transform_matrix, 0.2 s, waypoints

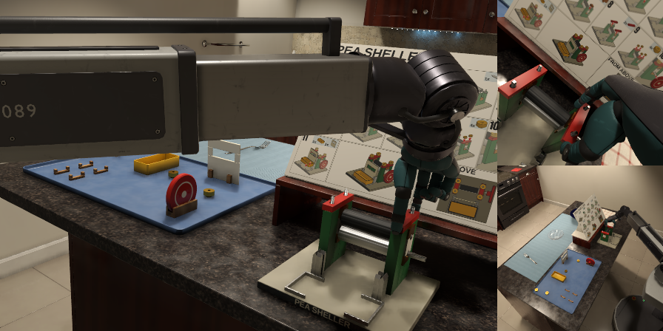R 697 -257 132, -1 6 -100, 95 30 0, 65, tips 15 6 122, 24 76 123, 6 96 123, -8 29 69, -18 29 63. Base. Camera 89 -548 381, 67 69 -29, 73 -68 7
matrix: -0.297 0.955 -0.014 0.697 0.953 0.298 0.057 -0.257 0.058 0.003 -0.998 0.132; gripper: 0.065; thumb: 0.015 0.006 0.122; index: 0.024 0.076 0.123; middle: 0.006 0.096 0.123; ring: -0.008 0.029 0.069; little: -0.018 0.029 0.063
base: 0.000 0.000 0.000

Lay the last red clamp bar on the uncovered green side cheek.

matrix: -0.298 0.954 -0.014 0.698 0.953 0.299 0.056 -0.257 0.058 0.003 -0.998 0.131; gripper: 0.064; middle: 0.007 0.097 0.123
